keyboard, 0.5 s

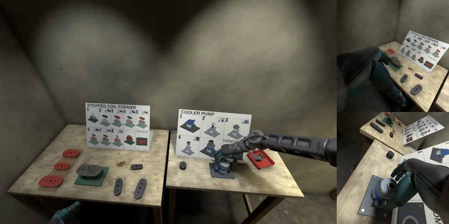R 311 710 464, 0 100 1, -96 0 28, 70, tips 17 4 125, 24 90 126, 6 87 125, -10 42 59. L -214 468 127, 30 78 55, 86 4 -51, 96, tips 15 12 123, 21 -106 124, 4 -106 125, -13 -107 122. Base. Camera 798, 0 62 79, 100 0 0

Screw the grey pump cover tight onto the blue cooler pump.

R> a1 f1 q52 l1 thumb 0 2 0 index -1 -1 0 ring 0 -2 4
